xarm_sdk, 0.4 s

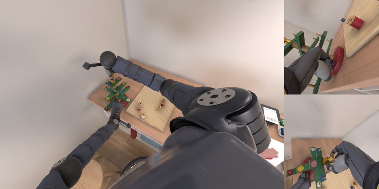R 609 -219 290, 1 1 -100, 91 -40 0, 18, tips 14 22 124, 15 68 126, 6 43 74, -10 40 66, -21 39 60. L 551 -181 34, 62 -11 -78, -40 81 -43, 0, tips 21 -44 80, 17 -50 125, 6 -43 74, -10 -40 66, -22 -39 60. Base. Head -40 54. Camera 101 -43 782, 45 -38 -81, -64 -77 0
right.set_servo_cartesian([609.2, -219.0, 290.5, 179.8, -0.4, 66.2])
right.set_gripper_position(163)
right.move_thumb(13.7, 22.3, 124.4)
right.move_index(15.3, 68.4, 125.6)
right.move_middle(6.3, 43.0, 74.1)
right.move_ring(-10.0, 39.9, 65.9)
right.move_little(-21.0, 38.7, 59.8)
left.set_servo_cartesian([550.8, -180.9, 33.6, -150.8, 27.3, -139.3])
left.set_gripper_position(0)
left.move_thumb(21.4, -44.2, 80.4)
left.move_index(16.8, -50.0, 125.1)
left.move_middle(6.4, -43.5, 74.4)
left.move_ring(-10.1, -40.1, 66.5)
left.move_little(-22.4, -38.8, 59.8)
base.move(0.0, 0.0, 0.0)
head.move(-40.0, 54.0)

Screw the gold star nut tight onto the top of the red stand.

right.set_servo_cartesian([612.2, -221.7, 288.4, 180.4, 0.1, 63.3])
right.set_gripper_position(31)
right.move_thumb(20.0, 28.4, 123.3)
right.move_index(14.7, 67.7, 125.0)
right.move_middle(6.2, 43.1, 73.4)
right.move_ring(-10.0, 40.4, 65.9)
right.move_little(-20.6, 38.7, 59.9)
left.set_servo_cartesian([552.4, -182.2, 25.1, -151.8, 27.1, -139.8])
left.move_thumb(22.2, -44.8, 80.8)
left.move_index(15.9, -61.7, 127.0)
left.move_middle(6.1, -43.1, 75.0)
left.move_ring(-10.0, -40.1, 66.4)
left.move_little(-22.4, -38.8, 59.7)
base.move(0.1, 0.0, 0.0)
head.move(-39.9, 53.9)
